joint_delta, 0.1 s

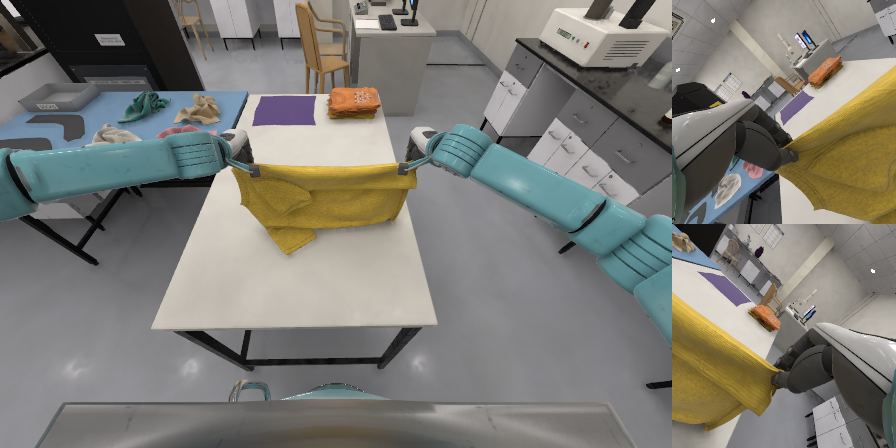R joints 63 38 -65 96 20 -62 60, 627 -190 1049, 34 0 -94, 94 2 34, 0, tips 14 36 125, 21 49 125, 7 50 125. L joints 87 45 -99 98 24 -54 82, 619 220 1048, 34 1 -94, -94 -2 -34, 0, tips 15 -34 125, 21 -49 125, 6 -50 126. Torso joints 397. Base. Head 0 52. Camera 116 0 1447, 62 0 -79, 0 -100 0

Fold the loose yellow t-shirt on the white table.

R496472495431489545491501t506537481i497477488m498488494 L484469493433488539504500t505464482i497524487m499513493 T501 B500500500 E500500
